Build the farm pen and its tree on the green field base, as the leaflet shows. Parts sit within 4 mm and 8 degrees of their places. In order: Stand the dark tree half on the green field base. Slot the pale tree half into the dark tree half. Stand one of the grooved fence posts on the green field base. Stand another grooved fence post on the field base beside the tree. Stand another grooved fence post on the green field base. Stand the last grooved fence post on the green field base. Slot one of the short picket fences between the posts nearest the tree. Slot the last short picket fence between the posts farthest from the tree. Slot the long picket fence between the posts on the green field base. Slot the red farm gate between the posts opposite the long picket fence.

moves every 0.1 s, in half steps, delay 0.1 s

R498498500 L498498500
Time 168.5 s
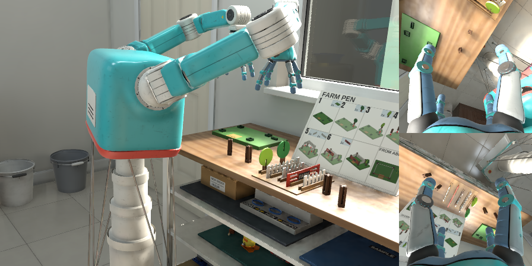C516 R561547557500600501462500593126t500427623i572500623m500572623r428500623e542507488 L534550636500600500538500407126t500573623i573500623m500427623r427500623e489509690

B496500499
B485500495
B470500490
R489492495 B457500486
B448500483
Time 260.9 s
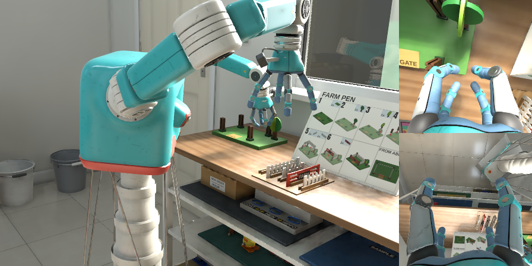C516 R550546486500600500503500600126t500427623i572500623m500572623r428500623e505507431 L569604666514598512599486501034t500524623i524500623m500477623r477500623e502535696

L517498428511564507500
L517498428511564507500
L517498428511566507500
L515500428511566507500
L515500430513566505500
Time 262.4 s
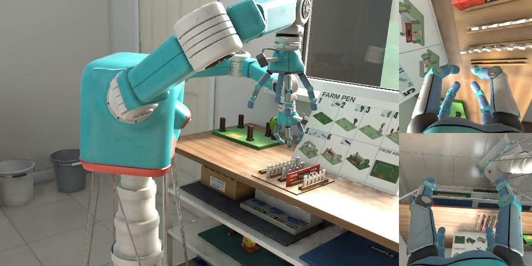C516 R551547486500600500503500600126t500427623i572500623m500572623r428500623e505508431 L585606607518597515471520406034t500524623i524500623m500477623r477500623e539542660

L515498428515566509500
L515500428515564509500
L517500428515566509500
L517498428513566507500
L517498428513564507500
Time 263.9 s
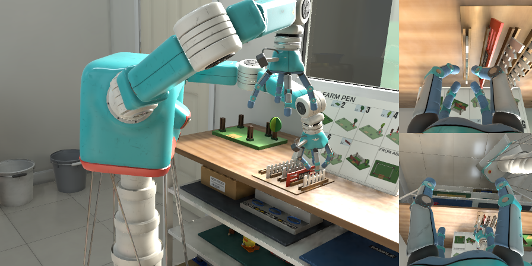C516 R551547486500600500503500600126t500427623i572500623m500572623r428500623e505508431 L598612566521596517403519513034t500524623i524500623m500477623r477500623e546547615

hold
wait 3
L496506502502500500500
L494516505t500495500i496500500m500504500r503500500
L496528504502500502500i495500500m500505500r504500500
L498534502502500502500m500504500
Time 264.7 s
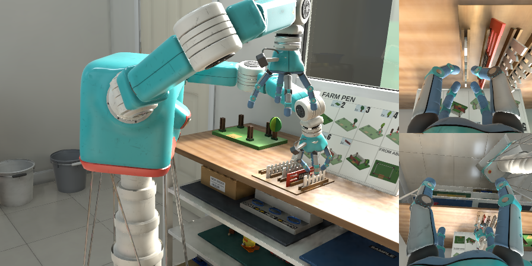C516 R551547486500600500503500600126t500427623i572500623m500572623r428500623e505508431 L598615566521596518403519514030t500521623i522500623m500478623r478500623e546548615

L496530500t500495498i493500498m500506498r506500498
L498518500t500499500i499500500m500501500r502500500
L498506500t500501500
L498500500
L498498500t500501500
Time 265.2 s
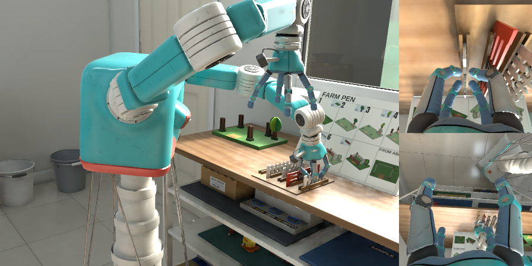C516 R551547486500600500503500600126t500427623i572500623m500572623r428500623e505508431 L597621566521596519403518514023t500518623i518500623m500482623r482500623e546552613

Lt500496500i496500500m500504500r503500500
Lt500495500i495500500r504500500
Li495500500m500505500r504500500
Lt500495500i495500500m500505500r504500500
Lt500495500i495500500m500505500r504500500
Lt500495500i494500500m500505500r505500500
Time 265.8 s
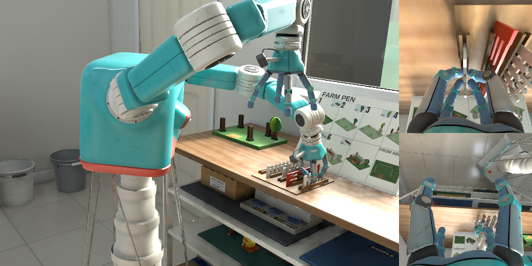C516 R551547486500600500503500600126t500427623i572500623m500572623r428500623e505508431 L597621566521596519403518514011t500512623i512500624m500488623r486500623e546552614

Lt500495500i494500500m500505500r505500500
Lt500501500i499500499m500502500r505500500
Lt500496498i494500497m500506497r504500498
Lt500490494i484500491m500515491r513500492
Lt500483490i476500485m500522485r521500486
Lt500483489i475500482m500523483r522500484
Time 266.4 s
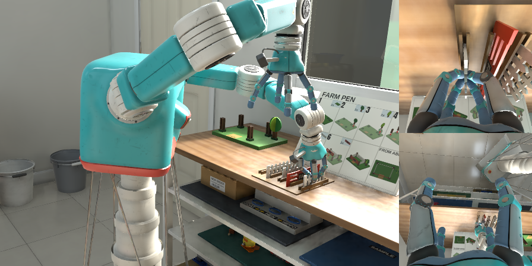C516 R551547486500600500503500600126t500427623i572500623m500572623r428500623e505508431 L598621566521596519403518514005t500509623i509500623m500491623r490500623e546552614

Li476500483m500522484r521500485
Lm500522485
Lr520500486
Lt500485490
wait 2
L498484500
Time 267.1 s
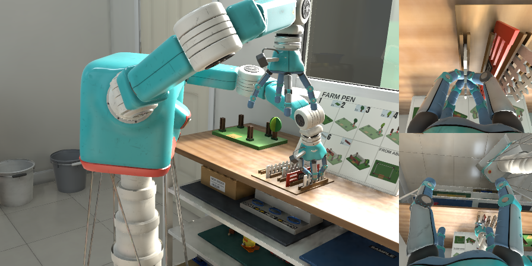C516 R551547486500600500503500600126t500427623i572500623m500572623r428500623e505508431 L597621566521596519403518514003t500508622i508500623m500492622r491500622e546552614

L498468500
L500448500
L500432500
L498422500
L498418502
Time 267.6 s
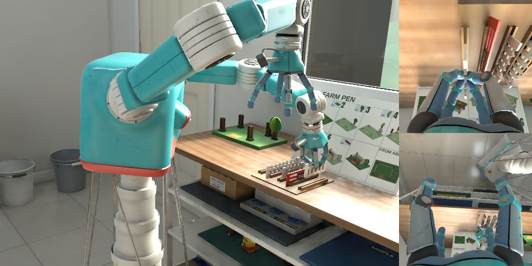C516 R551547486500600500503500600126t500427623i572500623m500572623r428500623e505508431 L598607566521596519403518514003t500508622i508500623m500492622r491500622e546544616

L496416504
L495418513
L491432533
L485448556
L479470580
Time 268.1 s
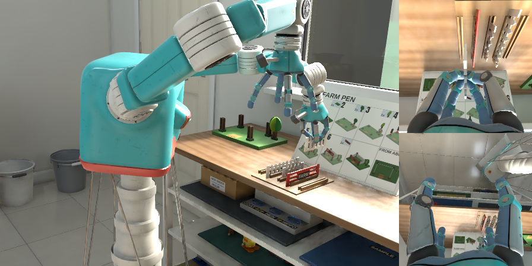C516 R551547486500600500503500600126t500427623i572500623m500572623r428500623e505508431 L596590571521596519403518514003t500508622i508500623m500492622r491500622e546534621

L475486597
L472496605
L472496607
L472496607
L472498605498498500500
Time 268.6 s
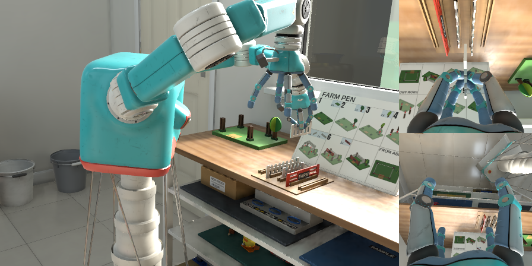C516 R551547486500600500503500600126t500427623i572500623m500572623r428500623e505508431 L589587598521596518403519514003t500508622i508500623m500492622r491500622e542530648

L472498607
L472498607
L472498605
L472498607
L472496607
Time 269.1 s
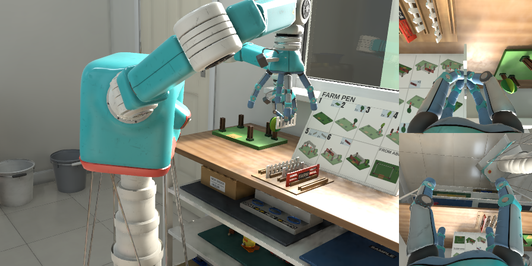C516 R551547486500600500503500600126t500427623i572500623m500572623r428500623e505508431 L581587630521596518403519513003t500508622i508500623m500492622r491500622e525529677

L474496605
L474496607
L474498605498500500500
L472498605
L472496607500498500500
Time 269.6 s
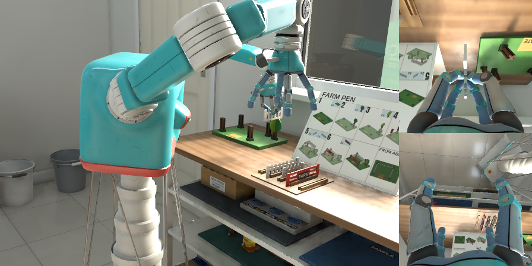C516 R551547486500600500503500600126t500427623i572500623m500572623r428500623e505508431 L574587659521596516403519513003t500508622i508500623m500492622r491500622e505528693

L472496607
L474500605
L479510598
L484520586498500500500
L492536563
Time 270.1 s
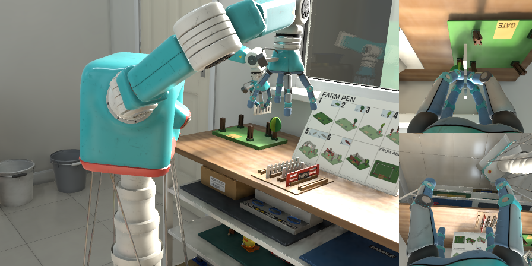C516 R550546486500600500503500600126t500427623i572500623m500572623r428500623e505508431 L568589684520596516402519512003t500508622i508500623m500492622r491500622e490526698

L500546540
L506538520
L505524508
L500510502
Li477501483m501522485r520501486
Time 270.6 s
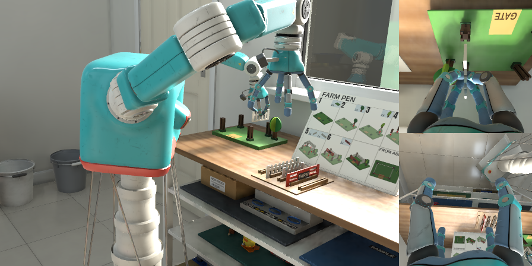C516 R551547486500600500503500600126t500427623i572500623m500572623r428500623e505508431 L568598692520597516402518512003t500508622i508500623m500492622r491500622e489528699

Li477501483m501522485r520501486
Li477501483m501522485r520501486
Li477501483m501522485r520501486
Li477501483m501522485r520501486
Li477501483m501522485r520501486
Li477501483m501522485r520501486
Li477501483m501522485r520501486
Li477501483m502522485r520501486
L500498500i477501483m502522485r520501486
L500504500502500498500i477501483m502522485r520501486
L500512500502498498500i477501483m502522485r520501486
L500516500i477501483m502522485r520501486e506498497
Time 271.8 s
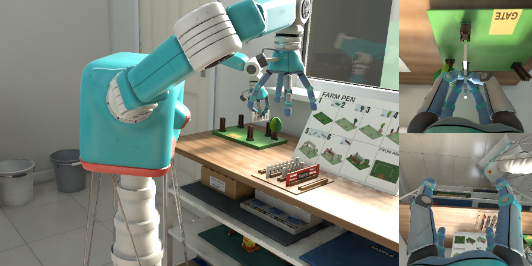C516 R551547486500600500503500600126t500427623i572500623m500572623r428500623e505508431 L568599692521596516403519512003t500508622i508500623m500492622r491500622e489529699

L500514498i477501483m502522485r520501486
L500512498i477501483m502522485r520501486
L498518500i477501483m502522485r520501486
L498528502i477501483m502522485r520501486
L498536500i477501483m502522485r520501486
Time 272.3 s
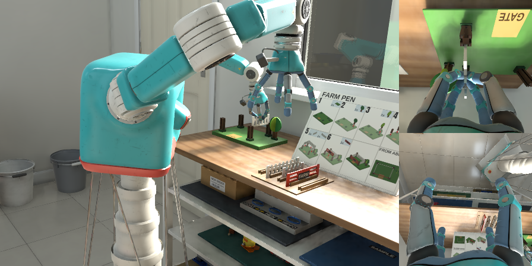C516 R550546486500600500503500600126t500427623i572500623m500572623r428500623e505508431 L568604692521596517402519511003t500508622i508500623m500492622r491500622e491529699

L498540500i477501483m502522485r520501486
L498540500i477501483m502522485r520501486
L498530500i477501484m502522485r520501486
L498518500i477501484m502522485r520501486
L500506500t501485490i477501483m502522485r520501486
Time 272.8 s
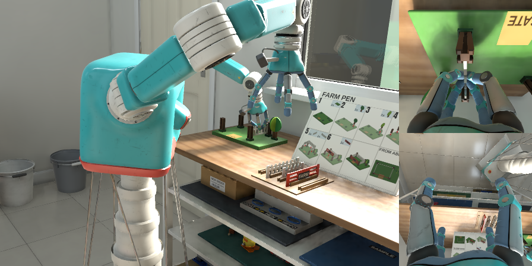C516 R551547486500600500503500600126t500427623i572500623m500572623r428500623e505508431 L568615692521596517402519511003t500508622i508500623m500492622r491500622e493533699

L500500500t501485490i477501483m502522485r520501486
Lt501485490i477501484m502522485r520501486
Lt501485490i477501484m502522485r520501486
Lt501485490i477501484m502522485r520501486
Lt501485490i477501484m502522485r520501486
Lt501485490i477501484m502522485r520501486
Lt501485490i477501484m502522485r520501486
Lt500488493i482501488m502517489r516501490
Lt500496498i493500497m501506497r506500497
Lt500501500i501500500m500499500r499500500
Lt500502500i502500500m500498500r498500500
Lt500503500i503500500m500497500r497500500
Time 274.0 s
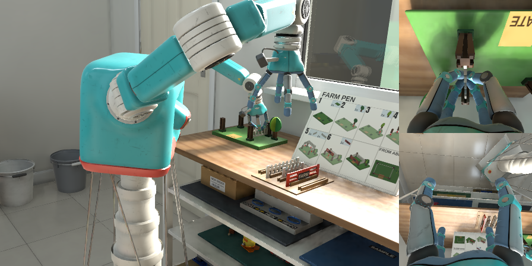C516 R550547486500600500503500600126t500427623i572500623m500572623r428500623e505508431 L568615692521596517403519511006t500509623i509500623m500490623r490500622e494533699

Lt500504500i504500500m500496500r496500500
Lt500508500i509500500m500492500r492500500
Lt500508500i509500500m500492500r491500501
Lt500505500i505500500m500495500r495500501
hold
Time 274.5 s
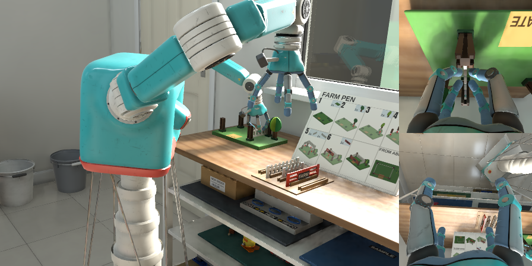C516 R550547486500600500503500600126t500427623i572500623m500572623r428500623e505508431 L568616692521596517402519511024t500519623i519500623m500482623r481500623e494533699

L498494500
L496486498
L493474495
L491456491
L489444485t500504500i505500500m500495500r495500500
L493452467
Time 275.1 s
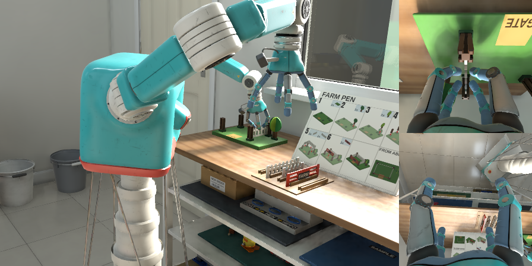C516 R551547486500600500503500600126t500427623i572500623m500572623r428500623e505508431 L567609690521596517403519511025t500519623i519500623m500481623r481500623e490530699

L499468448498500502500t500504500r496500500
L507484427497500506500
L514492410497500506500
L517498400497502506500
L517498400495502507500e564506472
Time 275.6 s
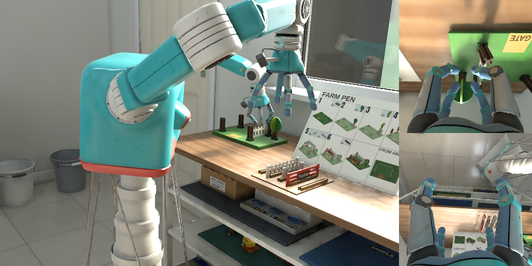C516 R551547486500600500503500600126t500427623i572500623m500572623r428500623e505508431 L568604675518597515402516511034t500524623i524500623m500477623r477500623e496531697

L514498398495500507500
L516496398494500505500
L516498398494500505500
L517496400495500507500
L515496400495500507500
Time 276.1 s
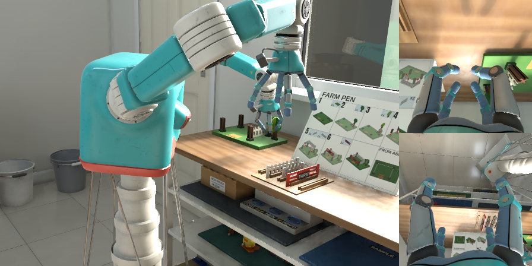C516 R551547486500600500503500600126t500427623i572500623m500572623r428500623e505508431 L574604644512599510401511511034t500524623i524500623m500477623r476500623e518534686

L514496398495502507500
L514498398494502505500
L517498400494500505500
L516496398495500507500e553506429
L515496400495500507500
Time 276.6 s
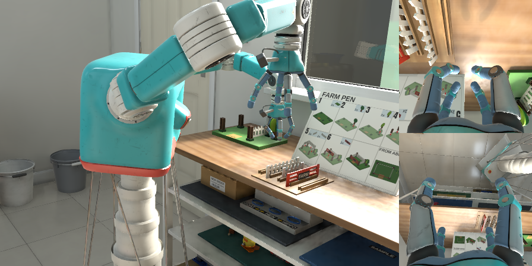C516 R551547486500600500503500600126t500427623i572500623m500572623r428500623e505508431 L578604619507600506401506511034t500524623i524500623m500477623r476500623e531538672

L515498400494500505500
L515498400494502505500
L514502410496502504500
L513512422496500504500
L509526447
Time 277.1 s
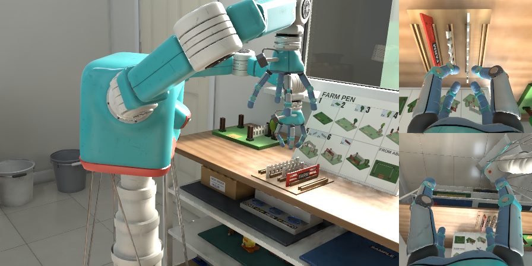C516 R551547486500600500503500600126t500427623i572500623m500572623r428500623e505508431 L583604590501600501401501512034t500524623i524500623m500477623r476500623e544541648

L503536468498500500500
L501532486498500500500
L500522496
L498510500
hold
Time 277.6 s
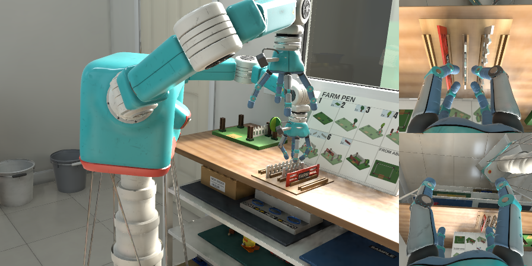C516 R551547486500600500503500600126t500427623i572500623m500572623r428500623e505508431 L584612584500600500401500511034t500524623i524500623m500477623r476500623e545546643

L498496500
hold
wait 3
L498506498
L498516498502500500500t500497500i496500500m500503500r505500500
L496528498t500496500i495500500m500504500
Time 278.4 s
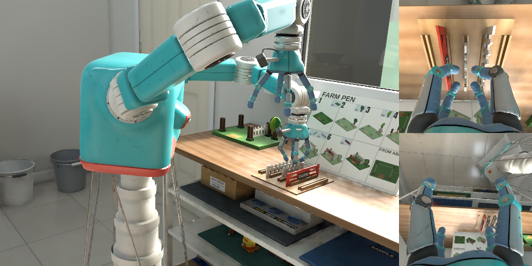C516 R551547486500600500503500600126t500427623i572500623m500572623r428500623e505508431 L584614584500600500401500511034t500524623i524500623m500477623r477500623e545546643

L498534500t500496500
L498530500t500498499i496500498m500503499r504500498
L498518500t500493497i488500495m500511496r512500495
Lt500498500i496500499m500503499r504500499
Lt500494498i491500496m500509496r510500496
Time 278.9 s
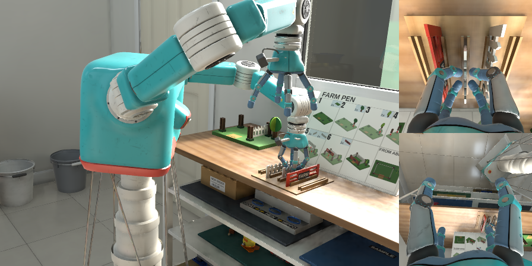C516 R551547486500600500503500600126t500427623i572500623m500572623r428500623e505508431 L584621584500600501401500511017t500516621i513500620m500486621r487500621e545551642

Lt500501502i503500503m500498503r498500503
Lt500498502i500500503m500500503r500500503
Lt500499502i506500503m500499503r494500503
Lt500496501m500503501r496500501
Lt500495500m500505500
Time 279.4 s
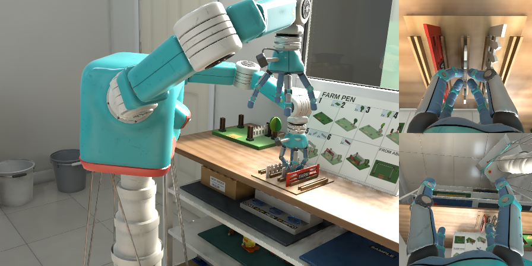C516 R551547486500600500503500600126t500427623i572500623m500572623r428500623e505508431 L584621584500600501401500511015t500514623i516500623m500486623r485500623e545551642

Lt500495500m500506500
Lt500494500m500506500
Lt500498499i498500499m500502498r502500499
L498498500t500493495i489500495m500511493r511500495
Lt500487491i481500490m500520486r520500489
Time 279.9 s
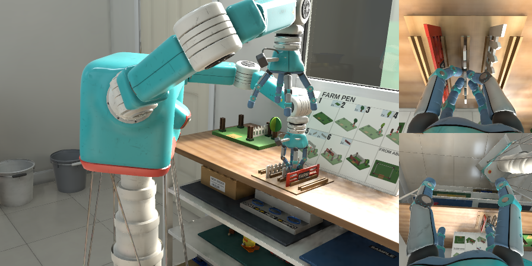C516 R551547486500600500503500600126t500427623i572500623m500572623r428500623e505508431 L584621584500600501401500511007t500510623i515500622m500489623r486500622e545551642

Lt500484489i478500487m500524483r523500486
Li484500490r517500489
Li485500491m500522485r516500490
Lt500486491
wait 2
L498486500
L498470500
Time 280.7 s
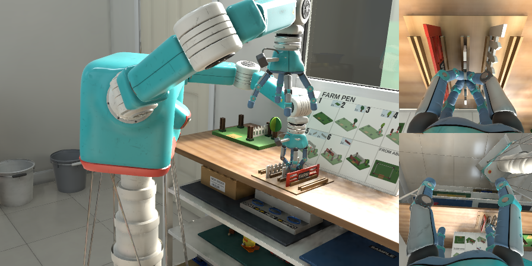C516 R551547486500600500503500600126t500427623i572500623m500572623r428500623e505508431 L584621584500600501401500511004t500508622i510500620m500491622r491500620e545550642

L500450500
L498434500
L496422504502498500500
L495420513502494500500
L491432529500482500500
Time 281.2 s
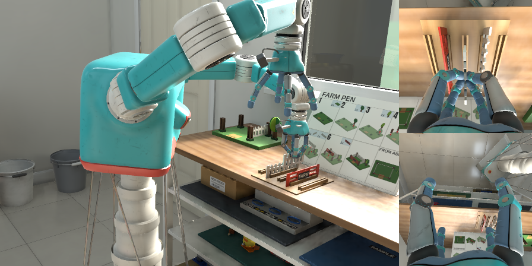C516 R551547486500600500503500600126t500427623i572500623m500572623r428500623e505508431 L584605584500600501401500510004t500508622i510500620m500491622r491500620e545541645

L485446550500470500500
L477468573500454500500
Re500500500 L470486591500442500500e464478584
L469496599500438500500
L469496601500436500500
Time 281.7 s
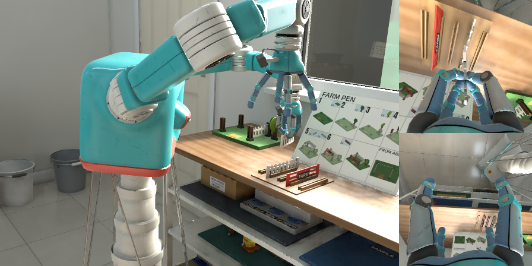C516 R551547486500600500503500600126t500427623i572500623m500572623r428500623e505508431 L578596603500600501404501471004t500508622i510500620m500491622r491500620e536534664

L469498601500436500500
L468498604500436500500
L467498602498436500500
L469498599498436500500
L469496601500436500500
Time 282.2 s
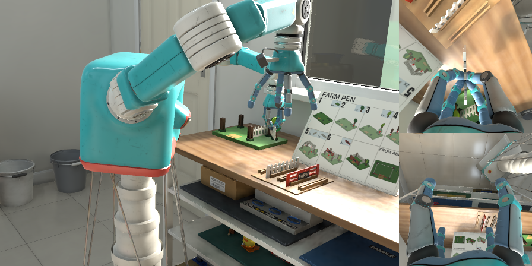C516 R551547486500600500503500600126t500427623i572500623m500572623r428500623e505508431 L570596627500600501433501426004t500508622i510500620m500491622r491500620e523533681

L469496601502436502500
L469498601500436502500e426482545
L469498601500436500500e427480537
L469496601500436500500
L469496601500436500500
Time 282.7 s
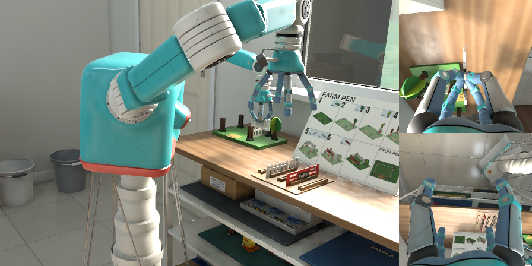C516 R551547486500600500503500600126t500427623i572500623m500572623r428500623e505508431 L561596657500600500493500400004t500508622i510500620m500491622r491500620e499528695

L469498601502436500500
L469500601502438500500
L469498601500436500500
L469498601500436500500
L469498601500438500500
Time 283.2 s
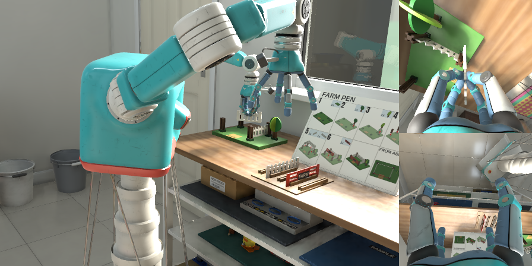C516 R550546486500600500503500600126t500427623i572500623m500572623r428500623e505508431 L553596685500600500551501414004t500508622i510500620m500491622r491500620e483526700

L469498601500436500500
L469498601502436500500
L469498601502436500500
L471498595500440500500
L472498589500444500500
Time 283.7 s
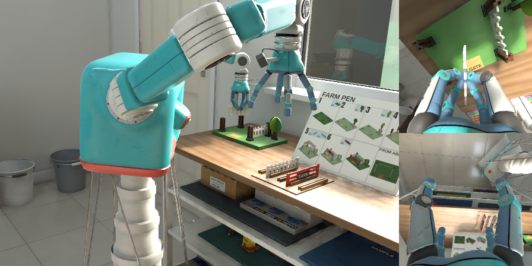C516 R550547486500600500503500600126t500427623i572500623m500572623r428500623e505508431 L544596712499600500591501459004t500508622i510500620m500491622r491500620e475524701

L477500571502456500500
L483504554502468500500i484499490r516499489
L491510531500482500500
L495514513500492500500
L498510502
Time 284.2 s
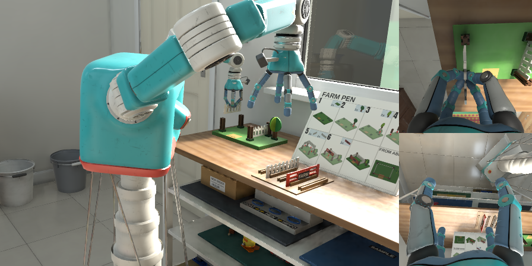C516 R550547486500600500503500600126t500427623i572500623m500572623r428500623e505508431 L540598727499600500599501489004t500508622i510500620m500491622r491500620e475525701

hold
hold
hold
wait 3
L500500496
L501506492
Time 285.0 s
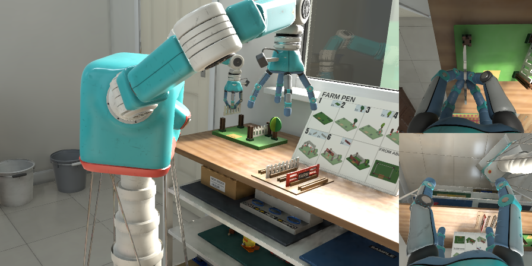C516 R550547486500600500503500600126t500427623i572500623m500572623r428500623e505508431 L540599727499600501599501489004t500508622i510500620m500491622r491500620e476525701

L499510494
L498512498
L498514500
L500520500
L500528500
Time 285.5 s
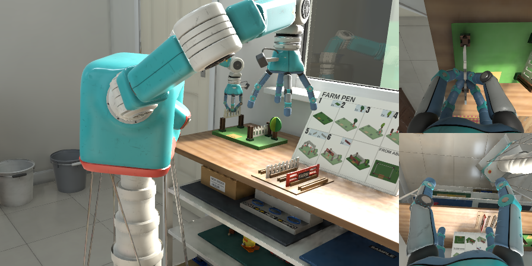C516 R550547486500600500503500600126t500427623i572500623m500572623r428500623e505508431 L540603726499600501599501489004t500508622i510500620m500491622r491500620e476526701

L498536500
L498540500
L498538500t500487492i484499490m500522486r517499489
L500528500
L500516500
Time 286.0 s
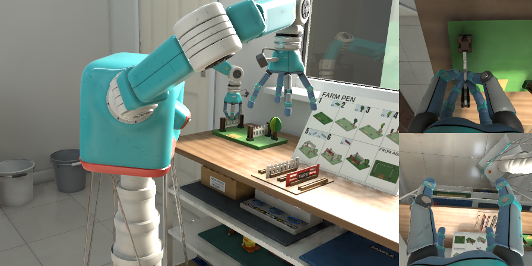C516 R550547486500600500503500600126t500427623i572500623m500572623r428500623e505508431 L540614726499600501599501489004t500508622i510500620m500491622r491500620e480529701

L498506500
hold
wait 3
Lt500493496i492499495m500512493r509499495
Lt500501500i499500500m500501500r501500500
Lt500502500i502500500m500499500r498500500
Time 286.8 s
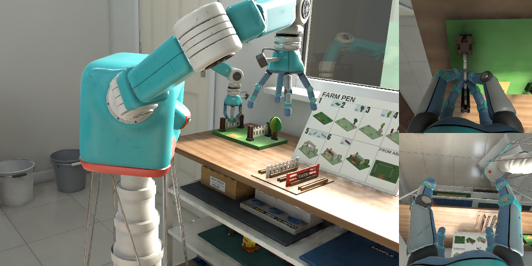C516 R550547486500600500503500600126t500427623i572500623m500572623r428500623e505508431 L540615726499600501599501489004t500508622i510500620m500491622r491500620e480530701

Lt500502500i503500500m500497500r497500500
Lt500503500i504500500m500497500r496500500
Lt500509500i509500501m500491500r492500501
Lt500511500i510500502m500489500r490500502
Lt500507500i507500502m500492500r493500502
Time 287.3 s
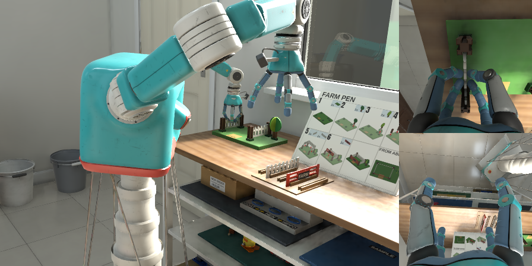C516 R550547486500600500503500600126t500427623i572500623m500572623r428500623e505508431 L540615726499600501599501489021t500518622i518500621m500483623r483500621e480530701

Lt500503501i502500502
Lm500499500r499500501
hold
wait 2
L500486500
L500472500
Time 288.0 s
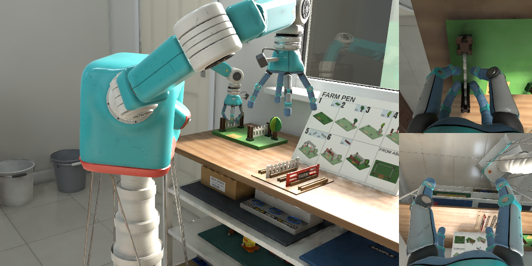C516 R550547486500600500503500600126t500427623i572500623m500572623r428500623e505508431 L540615726499600501599501489028t500521623i520500623m500479623r479500623e480530701

L500454496
L503444488t500503500i503500500m500497500r497500500
L509456467
L517474446i503500500
L525488423
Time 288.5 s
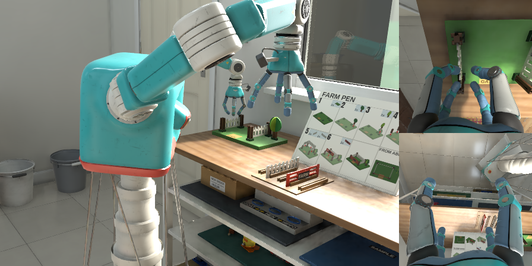C516 R550546486500600500503500600126t500427623i572500623m500572623r428500623e505508431 L541604721499600501599501489033t500523623i522500623m500477623r477500623e477526701

L529494407
L529496401
L531498399e528500495
L531498399
L533496398498502498500
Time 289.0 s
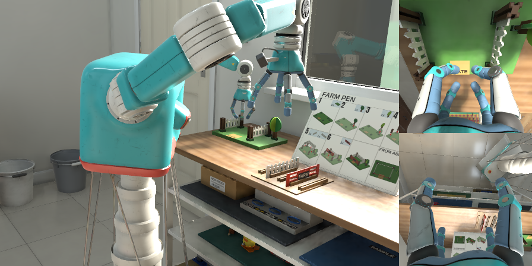C516 R550546486500600500503500600126t500427623i572500623m500572623r428500623e505508431 L550604696499600501599501489034t500524623i524500623m500476623r476500623e481527700

L531498399
L531496401
L531498399
L531498399
L531496399e566508474
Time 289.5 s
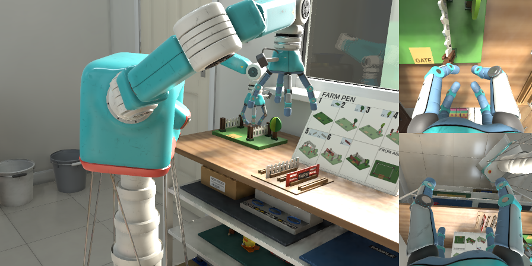C516 R550547486500600500503500600126t500427623i572500623m500572623r428500623e505508431 L560604666500600501599500489034t500524623i524500623m500476623r476500623e498530696

L529496401e571506465
L529498401
L531498399
L533496400
L531496399
